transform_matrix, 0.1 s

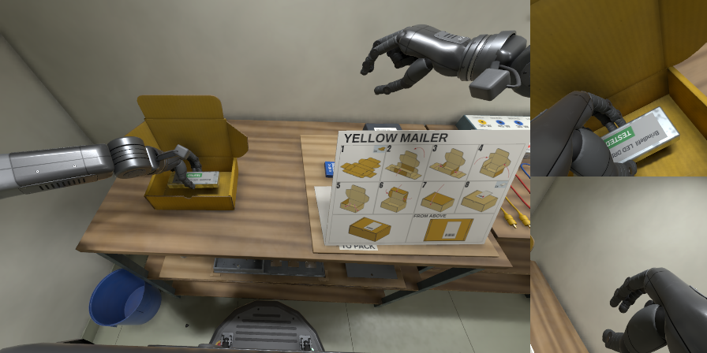R 505 -201 1181, 44 37 -82, 63 52 58, 30, tips 15 25 125, 24 69 125, 6 70 125, -10 40 66, -21 39 59. L 482 228 880, -3 -26 -97, -100 -1 3, 43, tips 14 -16 124, 23 -73 125, 6 -73 125, -10 -42 56, -22 -42 51. Base. Head 2 50. Camera 81 2 1402, 62 2 -79, 3 -100 0
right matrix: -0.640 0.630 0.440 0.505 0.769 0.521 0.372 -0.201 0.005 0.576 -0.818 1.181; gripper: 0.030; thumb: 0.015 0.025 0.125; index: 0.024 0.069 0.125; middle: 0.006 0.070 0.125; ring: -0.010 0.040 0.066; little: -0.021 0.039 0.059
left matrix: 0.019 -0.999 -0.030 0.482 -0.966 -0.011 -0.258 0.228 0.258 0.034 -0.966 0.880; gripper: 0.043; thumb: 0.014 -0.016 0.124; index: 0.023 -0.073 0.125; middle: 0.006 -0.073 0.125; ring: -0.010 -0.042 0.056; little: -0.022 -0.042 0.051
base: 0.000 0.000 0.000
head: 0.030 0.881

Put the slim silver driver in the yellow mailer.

right matrix: -0.640 0.630 0.440 0.504 0.768 0.520 0.373 -0.201 0.006 0.577 -0.817 1.182; index: 0.024 0.069 0.126; ring: -0.010 0.041 0.066
left matrix: 0.019 -0.999 -0.026 0.481 -0.966 -0.012 -0.257 0.228 0.257 0.030 -0.966 0.856; gripper: 0.028; thumb: 0.016 -0.036 0.120; index: 0.022 -0.063 0.123; middle: 0.006 -0.063 0.122; little: -0.021 -0.041 0.051
